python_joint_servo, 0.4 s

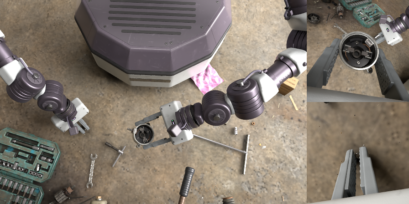R joints 32 49 -73 92 -35 -26 -120, 431 -229 0, 26 27 -93, 71 -71 0, 9. L joints 36 40 -64 103 -29 -5 -125, 474 -13 193, 27 -84 -47, -91 -38 15, 59. Torso joints 94. Camera 609 26 943, -30 -1 -95, -5 100 0
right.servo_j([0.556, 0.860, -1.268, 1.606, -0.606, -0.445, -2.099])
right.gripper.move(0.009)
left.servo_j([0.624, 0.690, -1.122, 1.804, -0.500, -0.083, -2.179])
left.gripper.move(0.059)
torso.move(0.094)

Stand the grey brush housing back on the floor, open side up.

right.servo_j([0.557, 0.860, -1.268, 1.605, -0.607, -0.443, -2.098])
right.gripper.move(0.024)
left.servo_j([0.624, 0.690, -1.121, 1.805, -0.500, -0.083, -2.178])
left.gripper.move(0.049)
